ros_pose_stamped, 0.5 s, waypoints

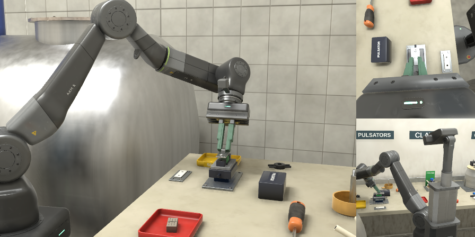R 586 181 94, -6 -55 -83, -99 11 0, 11. Camera 661 -903 367, -18 97 -18, 98 18 0
pose: {position: {x: 0.5860, y: 0.1813, z: 0.0943}, orientation: {x: 0.640, y: -0.712, z: 0.192, w: 0.217}}
gripper: {position: 0.0109}

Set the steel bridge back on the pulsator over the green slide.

pose: {position: {x: 0.5860, y: 0.1813, z: 0.0914}, orientation: {x: 0.640, y: -0.711, z: 0.192, w: 0.217}}
gripper: {position: 0.0000}
